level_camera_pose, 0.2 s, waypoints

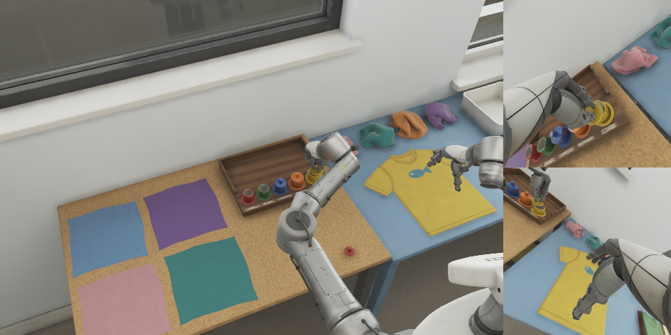R 611 1132 1016, 0 100 0, -38 0 93, 104, tips 9 -10 133, 25 112 135, 7 113 135, -11 113 131. L 219 1230 1153, 0 100 -1, 37 -1 -93, 4, tips 17 -39 134, 26 -59 136, 6 -59 135, -11 -46 60. Base. Camera 1338, -1 73 68, 100 2 0
R653783504500600500462500593104t500500500i500500500m500500500r500500500 L555807538500600499537499407004t500500500i500500500m500500500r500500500 B500500500

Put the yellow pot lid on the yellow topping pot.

L554809542500600500537500407000t500486495i498508497m500505497r500501501 B500500499
